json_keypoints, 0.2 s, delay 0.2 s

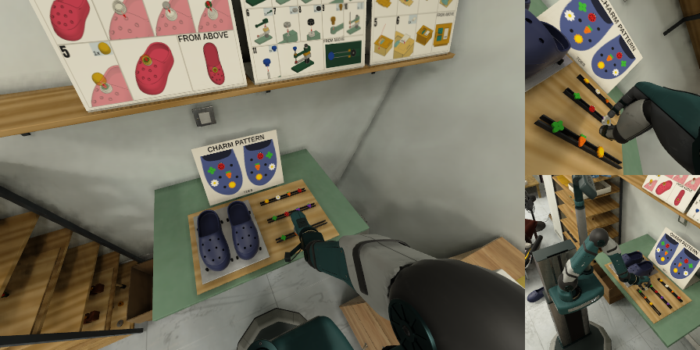R 202 485 938, 20 23 -95, 13 96 26, 10, tips 15 28 124, 15 63 126, 6 44 71. Base. Head 70 50. Camera -33 245 1618, 22 60 -77, 94 -34 0
{"arm": {"points": [177.9, 456.5, 1051.9, 199.6, 470.1, 933.7, 203.6, 499.1, 941.7], "thumb": [15.3, 28.4, 124.2], "index": [15.1, 63.5, 125.6], "middle": [6.4, 44.0, 70.8]}, "base": [0.0, 0.0, 0.000], "head": [1.220, 0.874]}

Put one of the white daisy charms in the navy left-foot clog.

{"arm": {"points": [114.1, 445.1, 1069.8, 114.2, 477.6, 953.9, 118.0, 496.0, 960.8], "thumb": [15.3, 32.0, 123.5], "index": [15.2, 60.0, 124.8], "middle": [6.3, 43.8, 71.3]}, "base": [0.2, 0.0, 0.000]}
